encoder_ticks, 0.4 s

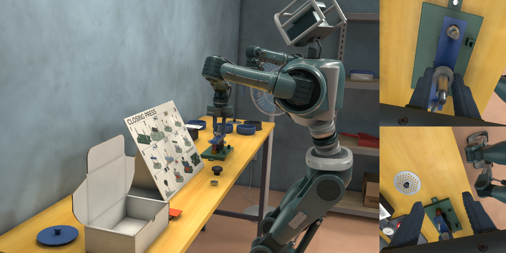R joints 119 76 -100 129 -69 93 -27, 325 -271 247, 2 14 -99, -99 15 0, 54. L joints 102 7 -110 95 -80 71 -6, 404 -30 107, 1 0 -100, -100 0 -1, 27. Torso joints 379. Base. Camera -70 1730 544, 32 -92 -22, -94 -34 3
3404,2917,912,3520,1261,3106,1742,54,3206,2131,796,3134,1138,2855,1984,27,379,0,0,2048

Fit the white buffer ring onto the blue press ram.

3403,2917,912,3519,1261,3106,1742,54,3193,2128,786,3130,1124,2843,1987,0,379,0,0,2048
